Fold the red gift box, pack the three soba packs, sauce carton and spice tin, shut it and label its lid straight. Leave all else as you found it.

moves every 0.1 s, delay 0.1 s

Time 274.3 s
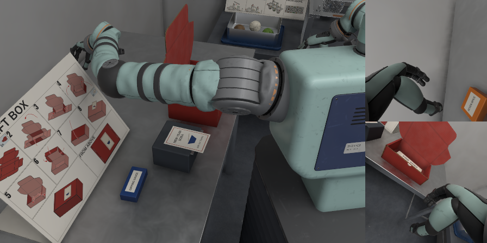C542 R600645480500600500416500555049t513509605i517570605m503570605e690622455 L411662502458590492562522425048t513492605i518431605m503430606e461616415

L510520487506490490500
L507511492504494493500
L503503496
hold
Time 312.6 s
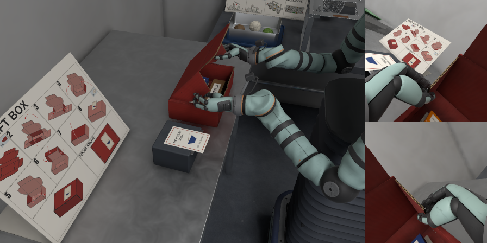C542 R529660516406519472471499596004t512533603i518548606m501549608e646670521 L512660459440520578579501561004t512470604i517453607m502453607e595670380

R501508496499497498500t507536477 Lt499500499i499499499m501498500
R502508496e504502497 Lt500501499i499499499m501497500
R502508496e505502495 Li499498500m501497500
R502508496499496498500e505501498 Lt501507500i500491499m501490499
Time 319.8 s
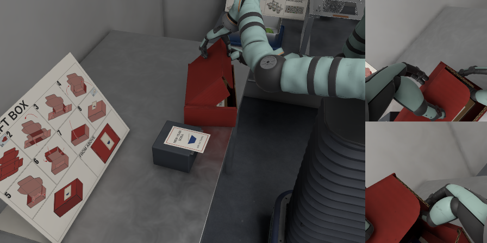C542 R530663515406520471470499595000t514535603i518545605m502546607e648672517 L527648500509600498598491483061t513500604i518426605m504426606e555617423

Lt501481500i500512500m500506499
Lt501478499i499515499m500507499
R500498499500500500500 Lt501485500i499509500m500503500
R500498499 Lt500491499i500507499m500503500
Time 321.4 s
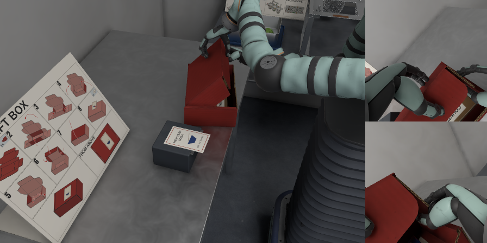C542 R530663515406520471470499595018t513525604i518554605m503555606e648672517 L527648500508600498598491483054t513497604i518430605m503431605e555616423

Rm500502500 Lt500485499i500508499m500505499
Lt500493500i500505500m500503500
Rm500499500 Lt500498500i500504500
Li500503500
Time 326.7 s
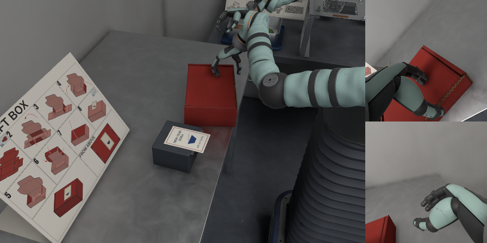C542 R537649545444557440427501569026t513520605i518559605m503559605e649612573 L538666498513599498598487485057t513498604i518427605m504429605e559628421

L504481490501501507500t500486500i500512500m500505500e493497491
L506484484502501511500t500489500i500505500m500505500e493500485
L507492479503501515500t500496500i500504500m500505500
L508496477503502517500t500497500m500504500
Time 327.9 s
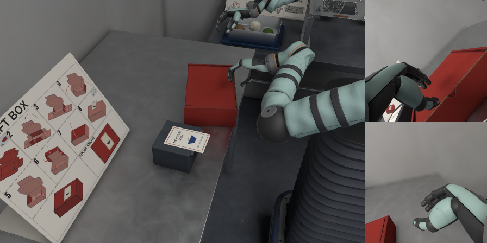C542 R537649545444557440427501569026t513520605i518559605m503559605e649612574 L544659475451586512584550481030t513482605i518439606m504440605e556638396

L505506475503501514500e505511476
L502513476501501509500e508514474
L498518478e505508477
L492516485500500501500
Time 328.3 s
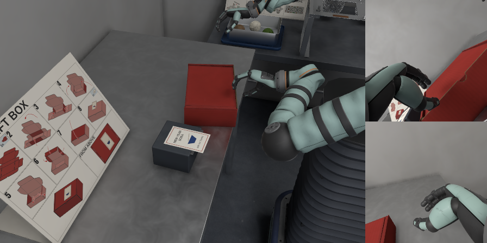C542 R537649545444557440427501569026t513520605i518559605m503559605e649612573 L545664465438577515574564481030t513482605i518439606m504439605e558643385

L486510492
L484504497
L484499500
L485498501
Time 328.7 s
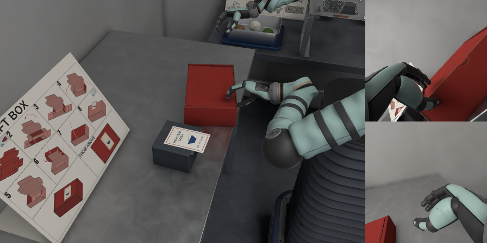C542 R537649545444557440427501569026t513520605i518559605m503559605e649612573 L539668462437576515574565481031t513483605i518439606m504439605e555639382

L484498502e492487502
L483498502e491486503
L485498502e493488502
L492499500t501498500e496493501
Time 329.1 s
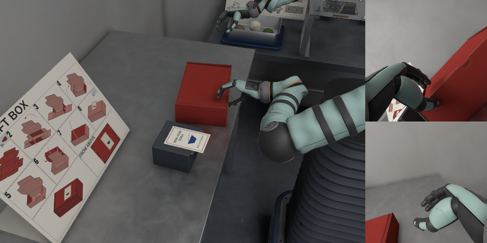C542 R537649545444557440427501569026t513520605i518559605m503559605e649612573 L532668463437576515574565481032t512483605i518439606m504439605e552634383

L498496499
L503486498
L505475495
L503472485e496489486
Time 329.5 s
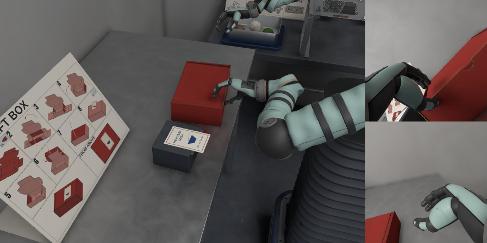C542 R537649545444557440427501569026t513520605i518559605m503559605e649612573 L531664463437576515574564481030t513482605i518439606m504439605e551633382

L499476474500501499500e493482475
L493484464500502498500t499500500e494475462
L489492456499502498500e497470454
L487494452499502498500e501464451
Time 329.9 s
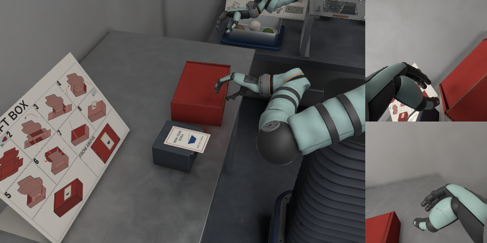C542 R537649545444557440427501569026t513520605i518559605m503559605e649612573 L529655451439578517575563480030t513482605i518439606m504439605e549622366

L487495452499503498500e506462451
L487495453499503498500e512461453
L487495453499502497500e517461455
L487495453499502497500e522463457
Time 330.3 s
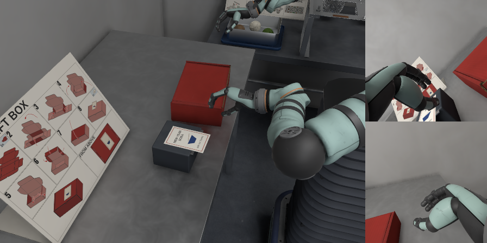C542 R537649545444557440427501569026t513520605i518559605m503559605e649612573 L523654430443580518576560475030t512482605i518439606m504439605e555605345

L488496456499502497500e525468463
L493497472e517481478
L498498490e505493494
L500499499500500500500
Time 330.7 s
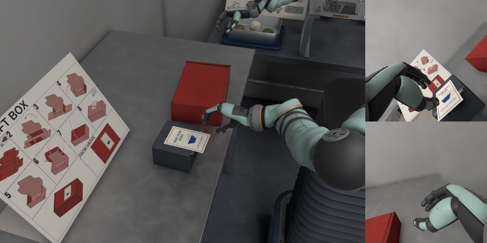C542 R537649545444557440427501569026t513520605i518559605m503559605e649612573 L519653416446582519577557473030t512482605i518439606m504439605e562596335

hold
hold
L502517498501500504500
L501533496503500507500
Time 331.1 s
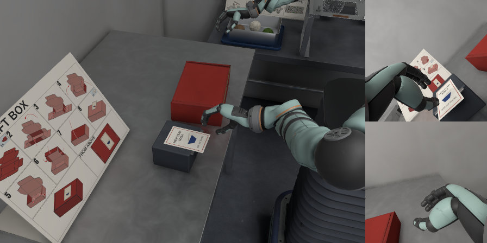C542 R537649545444557440427501569026t513520605i518559605m503559605e649612574 L519654416445581519577558473030t512482605i518439606m504439605e562599335

L498531497503500507500
L494521500502500506500
L491512503501500504500e495511509
L491506504501500502500e494504509
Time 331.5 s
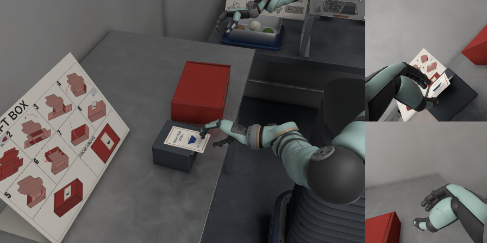C542 R537649545444558440427501569026t513520605i518559605m503559605e649612573 L517666415437575522571566475030t512482605i518439606m504439605e560609338

L491502504
L491500502
L495499501
hold
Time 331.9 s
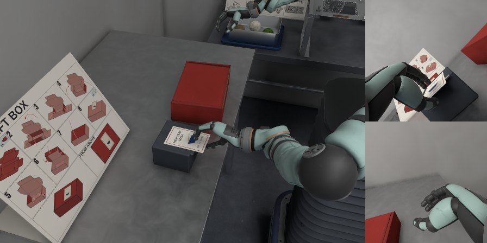C542 R537649545444557440427501569026t513520605i518559605m503559605e649612573 L513668417437574522570567476030t512482605i518439606m504439605e559609340

hold
Lt500497500i500504500m500502500
Lt500495500i500507500m500505500
Lt500495500
Lt500495500i500507500m500505500
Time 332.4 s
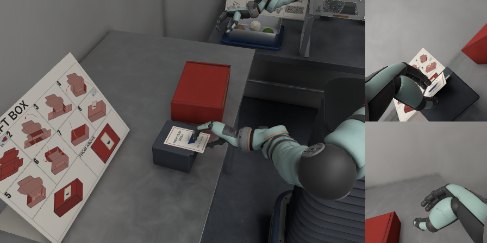C542 R537649545444557440427501569026t513520605i518559605m503559605e649612573 L513668417437574522570567476023t512478605i518444606m504442605e559609340

Lt500496500i500507500m500505500
Lt500495500i500507500m500505500
Lt500495500i500507499m500505500
Lt500495500i500507499m500505500
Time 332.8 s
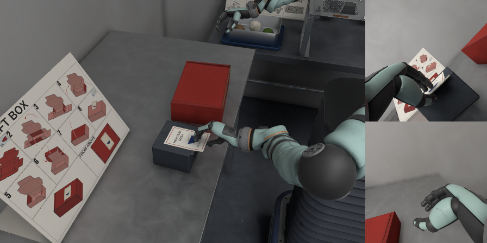C542 R537649545444557440427501569026t513520605i518559605m503559605e649612573 L513668417437574522570567476010t513473605i518452606m504448605e559609340

Lt500495500m500505500
Lt500500499i500501500m500505500
Lt500500499m500505500
Lt500497499i500503499m500501500
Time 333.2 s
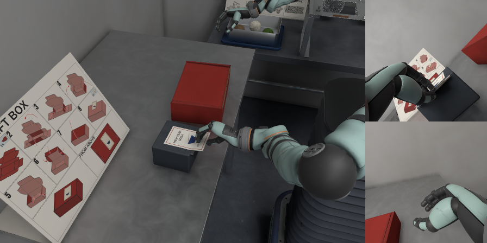C542 R537649545444557440427501569026t513520605i518559605m503559605e649612573 L513667417437574522570567476005t513471605i518454606m504454606e559609340

Lt501491498i499506498m500501499
Lt501486497i499509497m500503498
Lt502485495i499511496m500505497
Li499512495m500506497
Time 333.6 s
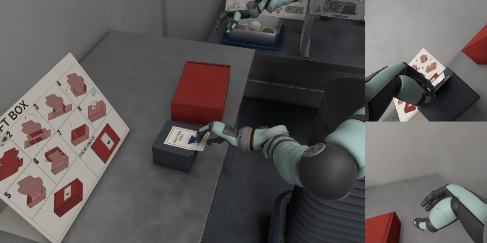C542 R537649545444557440427501569026t513520605i518559605m503559605e649612573 L513667417436574522570567476001t512467604i518455606m504453606e559609340

Lt501490497
Lt501491497i498511495
hold
R500499498t500503500i500498500m500497500 L500500499i499512495
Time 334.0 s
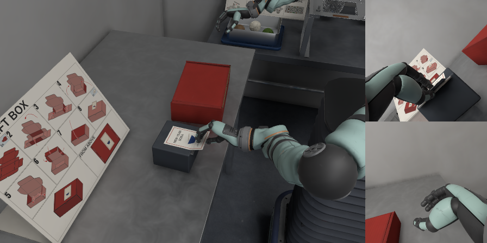C542 R537649545444557440427501569026t513520605i518559605m503559605e649612573 L513667417436574522570568476000t512466604i517455606m503454605e559609340

R497499495502498499500t500505500i500496500m500494500 L501494499500500500500
R493498491503497499500t500505500i500496500 L503487498
R492498489503496498500t500505500i500496500m500494500 L505480498501500502500
R493498488503496498500t500505500i500496500m500494500 L507474498501500505500
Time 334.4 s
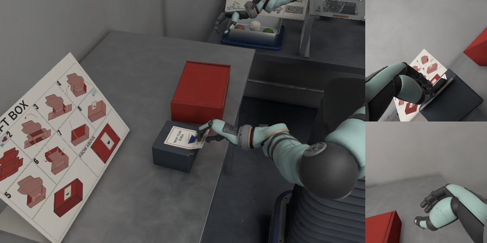C542 R535649542447560440425500567017t513525605i518555605m503553606e645612573 L513664417436573522569568476000t512466604i518458605m503456604e560607338

R493498489503496499500t500505500i500496500m500494500 L507471499502500507500t501490496i499507497m500502499e502490495
R492499490503496498500t500505500i500496500m500494500 L507470502503500507500e501493498
R492499490503496498500t500505500i500495500m500494500 L508473516503499508500e494505508
R492498489503496498500t500505500i500495500m500495500 L510479530503498509500e486519522
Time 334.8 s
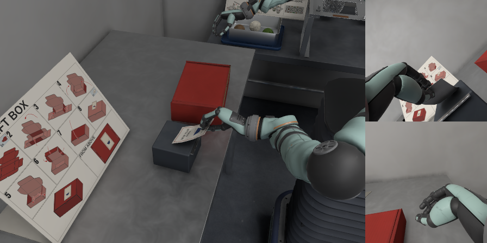C542 R531649538452564440421500562005t513530605i518550605m503546606e640611573 L516651418429566524562575478000t512466604i518458605m503456604e560605338

R492499490503497498500t500505500i500495500 L511486542502498509500e482531534
R492499490503497498500t500504500i500495500m500498499 L511493547502498507500e483537542
R492498489503496498500i500496500 L511498549502498507500e486538547
R492498489503496498500t501511496i499493497m501496498 L511499549502498507500e491537551
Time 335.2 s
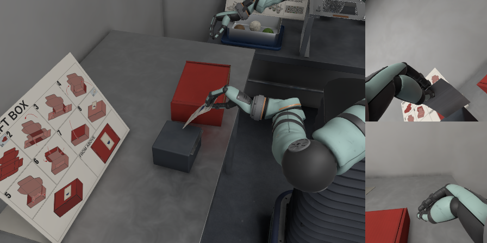C542 R527650533458568440418499557000t513535605i518545606m503542605e633611571 L520646437421557524554582483000t512466604i518458605m503456604e553620355

R492499489503496499500t502520491i498488494m501494497 L511500549502498507500e495533552
R492498489503496499500t503524488i498485493m501492496 L511500549502498507500e499528553
R492498489503496498500t503520491i499487494m500494497 L511501549502498507500e502523553
R492498489503497498500t502511496i500492497m500497499 L511501549502498506500e505519553
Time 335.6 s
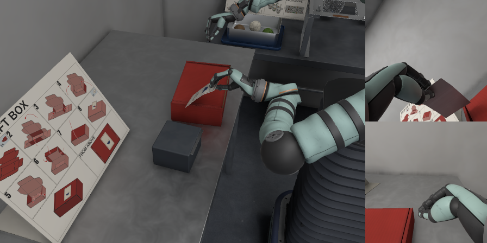C542 R523650529463572441415499552000t512539603i518544605m504540604e627610570 L524647459415547522546588487000t512466604i518458605m503456604e552633378

R492499489503497498500t500501499i500499499m499501500e485496495 L511501548502498506500e508515553
R492498488503496498500t500499499i501500499m500501500 L510500548502499507500e511510552
R492498488503496498500i500499500 L510500548502499507500e514506552
R493499489503496498500t500501499i500498500 L510500545502499506500e516503549
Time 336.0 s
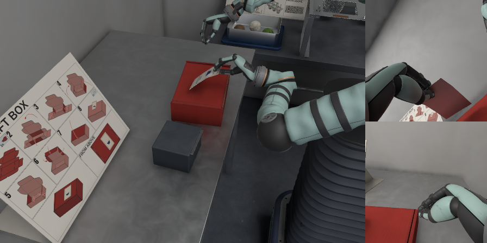C542 R520650524469575442412500547000t513537604i519545605m503541605e621609568 L527647481410538520537593491000t512466604i518458605m503456604e557639402

R496498493t500502499 L506500527e510501530
L502499508501501501500e503499509
Le499498501
hold
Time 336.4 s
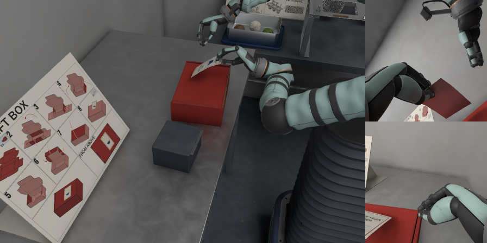C542 R518650523471577443411500545000t513537603i519545606m503541605e619609567 L530648491408534519533594493000t512466604i518458605m503456604e560639409

Ri499498499
hold
Rm500499500
L500499498
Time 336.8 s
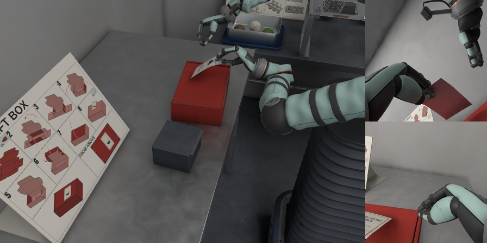C542 R518650522471577443411500545000t513537603i518545605m503541605e619609567 L529648491408534520533594493000t512466604i518458605m503456604e560639409

hold
hold
hold
R498502491497498501500 L492505501506496499500
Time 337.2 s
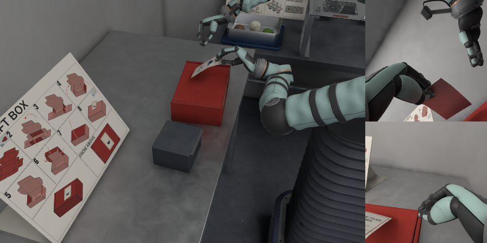C542 R518650522471577443411500545000t513537603i518545605m503540605e619609567 L529648491408534520533594493000t512466604i518458605m503456604e560639409

R496505484495496503500 L486511502512493497500
R495506482494496503500 L491514501509495498500
R495505482494496503500 L498513499504498499500
R496505481494496503500 L504513497
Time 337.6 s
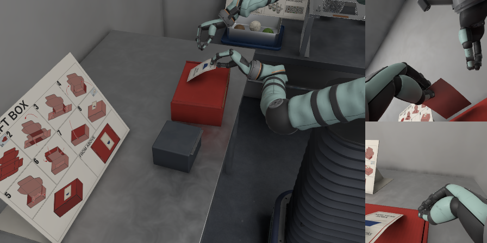C542 R516652516472571435408500540000t513537603i518545605m503540605e617613564 L525653492407534517535593506000t512466604i518458605m503456604e565644413

R496505480494495502500 L507512497
R495506482494495502500 L507512497
R495505482493496503500 L506512498
R496506481493496503500t500503500 L505512498e505503503
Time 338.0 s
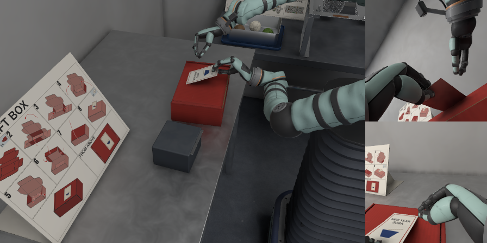C542 R513655508475564427406501533000t513537603i518545605m503540605e613617561 L527659491408534517536593506000t512466604i518458605m503456604e569647413

R496505483494496503500 L505511498e504502503
R497502489 L503506498
Ri500497499
L501499499
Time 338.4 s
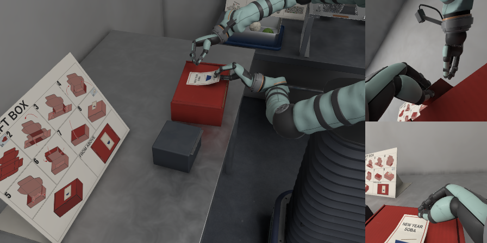C542 R512657503476558422404500529000t513537604i518545605m503540605e611619559 L529664491408534517536593506000t512466604i518458605m503456604e570648414

R502498498
hold
hold
hold
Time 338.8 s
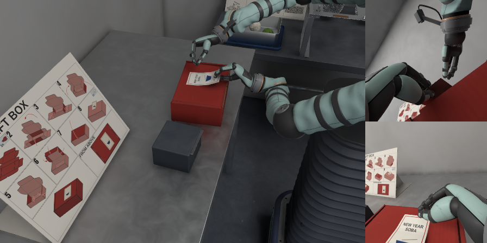C542 R512657503476558422404500529000t513537604i518545605m503540605e611619559 L529664491408534517536593506000t512466604i518458605m503456604e570648414

hold
R502498497
L501497499
R502498497
Lt502489496m500501500
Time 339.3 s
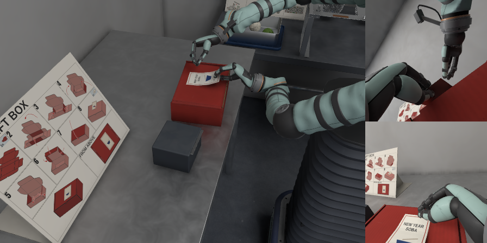C542 R512657502476558422404500529000t513537604i518545605m503540605e611619559 L529663491408534517536593506000t512466604i518458605m503456604e570648414

hold
hold
R498506484
R496513471499500500500
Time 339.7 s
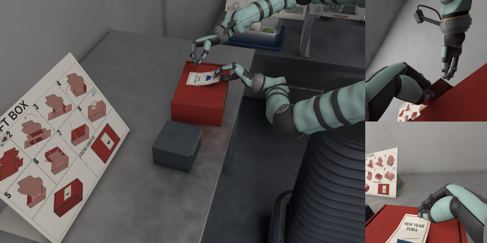C542 R512658502476558422404500529000t513537604i518545605m503540605e610621558 L529663491408534517536593506000t512466604i518458605m503455605e570648414

R497513477
R500511490 Li499508496m501503498
R501509497
R502507499i499498499
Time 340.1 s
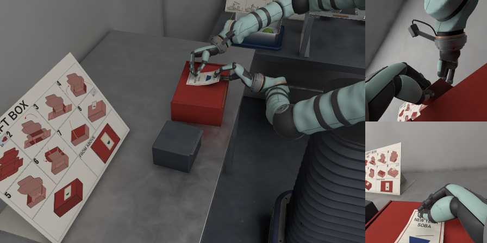C542 R511664494476557421404500529000t513537604i518545605m503540605e608627554 L529663491408534517536593506000t512466604i517458605m504455605e570648414

R501504499
hold
hold
Ri500497499 Lm500502500
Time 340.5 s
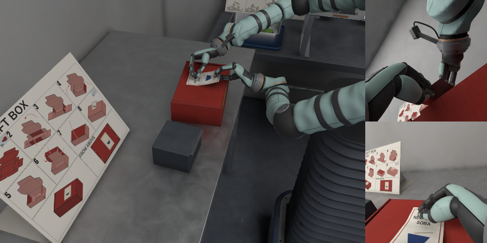C542 R510665494476557421404500529000t513537604i518545605m503540604e608627553 L529663491408534517536593506000t512466604i517458605m504455604e570648414

Lt501492497i500506498
L501497499t500497499i500502499m500501499
L502495499t500501500i500499500m500500499
Lt500501500m500499500
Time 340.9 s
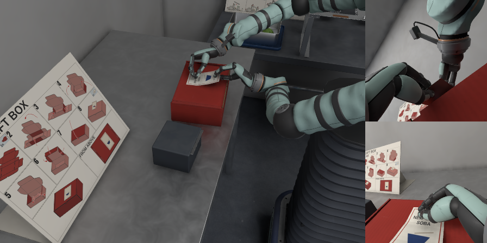C542 R510665494476557421404500529000t513537604i518545605m504540604e608627553 L529663491408534517536593506000t512466604i518457605m504455605e570647414

L501497498t500502500i500498500m500497500
Lt500502500i500497500m500496500
L502498499t500504500i500493500m500495500
L507498498t500505500i500493501
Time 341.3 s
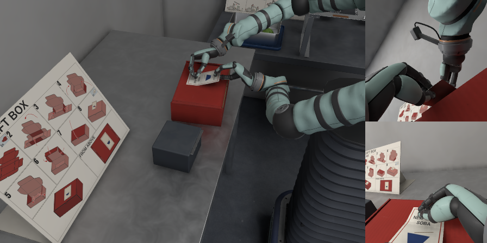C542 R510665494476557421404500529000t513537604i518545605m503540604e608627553 L529663490408534517536593506004t512470604i517455605m504452604e570647413

L512498497t501505500m500497501
R502500498 L514498496t501504500
Rm500502501 L515497494i500499500
L518493487i500499500m499499500
